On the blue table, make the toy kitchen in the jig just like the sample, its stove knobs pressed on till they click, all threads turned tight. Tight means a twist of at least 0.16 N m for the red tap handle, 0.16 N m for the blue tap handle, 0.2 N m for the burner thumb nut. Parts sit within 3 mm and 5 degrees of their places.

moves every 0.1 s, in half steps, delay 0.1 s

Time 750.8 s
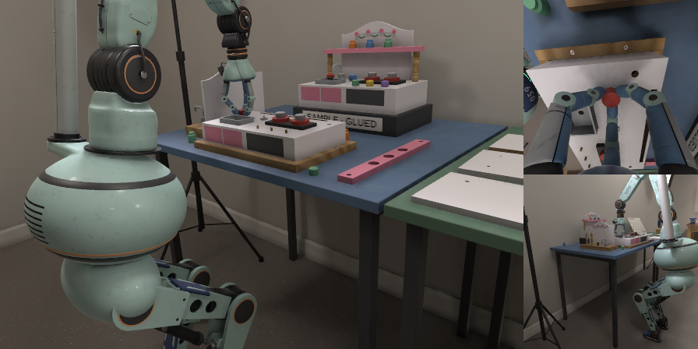C519 R484552548500600500599500516019t500483646i517507646m487511646e449426500

hold
R499500499500508500500
R499500499500514500500i463489474m529472472
R500500500500514500500
R500500500500500500500
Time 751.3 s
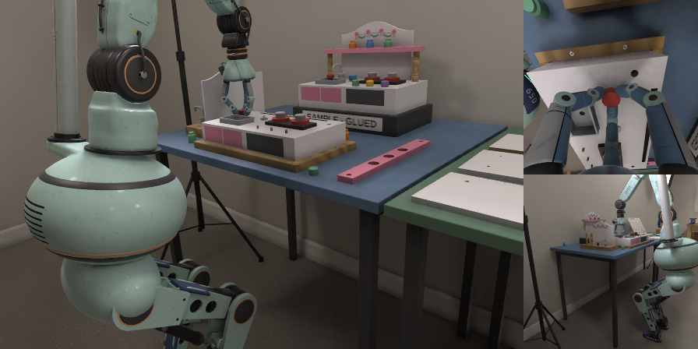C519 R484552548500600500599500512019t500483646i517507646m487511646e449426500

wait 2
Ri463490473m529471471
hold
Rt500525486i465488475m530475473
Rt500512495i484494492m514488491
Rt500499500i500500501m500500501
Rt500497500i502501500m498501500
Rt500496500i503503500m496501500
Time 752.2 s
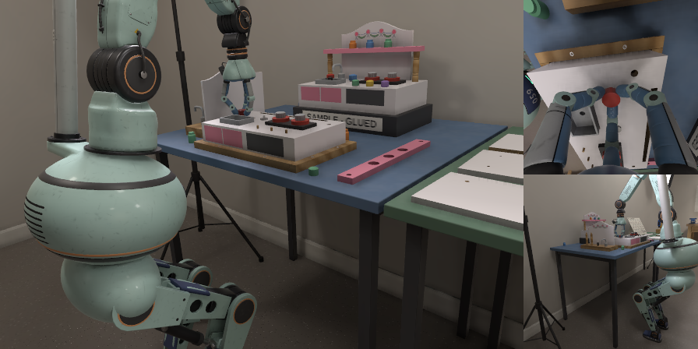C519 R484552548500600500599500512021t500482646i518507646m486512647e449426500

Rt500492500i505505499m491503499
Ri505506499m491502499
Rt500496500i503504500m494501500
hold
